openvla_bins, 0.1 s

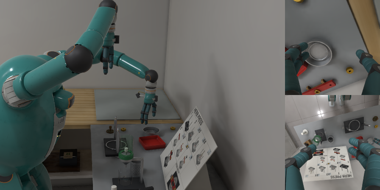R -144 -111 1548, -5 95 32, 3 -32 95, 71, tips 0 -45 146, 12 43 147, -12 43 147. L 37 123 2090, -4 94 33, 45 -28 85, 105, tips 0 61 146, 12 -60 147, -12 -60 147. Base. Camera 1655, 5 -95 -32

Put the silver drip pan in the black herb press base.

128 128 128 128 128 128 143 128 128 128 128 128 128 128 128 128 129 130 125 129 132 131 212 128 128 128 128 128 128 128 128 128 128 128 128
